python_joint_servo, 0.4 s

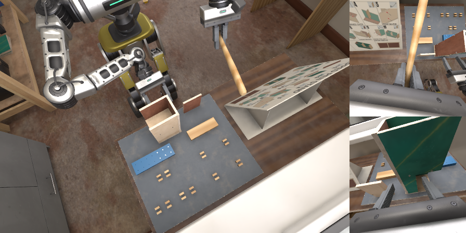R joints 81 21 -107 125 16 -96 -72, 443 -28 137, 85 3 -53, 4 -100 0, 71. L joints 99 60 -69 120 -90 97 44, 426 226 315, 40 -7 -92, -26 -97 -4, 12. Torso joints 387. Base. Camera 754 -88 806, -33 11 -94, 47 88 -6
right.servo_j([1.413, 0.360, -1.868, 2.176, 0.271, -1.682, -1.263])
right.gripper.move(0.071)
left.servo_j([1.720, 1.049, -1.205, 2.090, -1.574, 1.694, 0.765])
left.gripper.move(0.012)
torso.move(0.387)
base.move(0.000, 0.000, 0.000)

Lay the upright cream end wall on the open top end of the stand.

right.servo_j([1.423, 0.339, -1.836, 2.289, 0.307, -1.815, -1.242])
left.servo_j([1.722, 1.049, -1.204, 2.090, -1.573, 1.695, 0.766])
left.gripper.move(0.000)
